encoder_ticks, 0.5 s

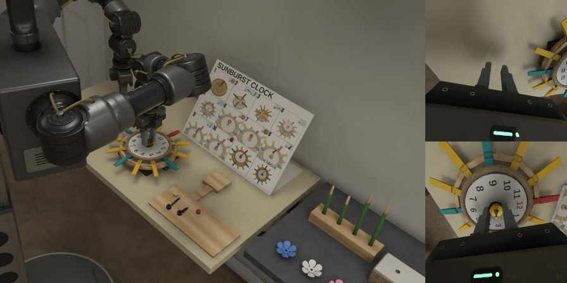R joints 94 -16 -113 92 -66 3 -97, 401 84 71, 0 0 -100, 91 42 0, 27. L joints 99 50 -117 129 -70 -8 -20, 392 321 97, 0 0 -100, -11 -99 0, 22. Torso joints 753. Base. Camera -76 -1122 1138, 40 66 -63, 89 -44 10
3117,1871,762,3099,1301,2079,946,27,3173,2615,712,3521,1248,1955,1826,22,753,0,0,2048

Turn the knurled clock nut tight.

3063,1887,826,3082,1219,2038,1712,17,3170,2615,711,3521,1250,1950,1826,22,755,0,0,2048
